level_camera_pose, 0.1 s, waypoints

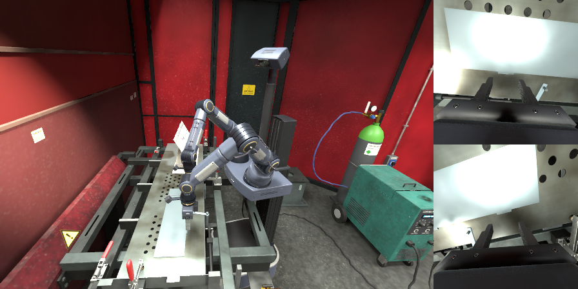R -108 715 930, 9 100 -2, 10 1 99, 56. L -101 722 697, 0 100 0, -8 0 100, 56. Base. Camera 836, 2 41 91, 100 -5 0
R473679483509600498510501599056 L475681424500600500492500600056 B500500500

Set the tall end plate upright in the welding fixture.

R471681482500600500493500600056
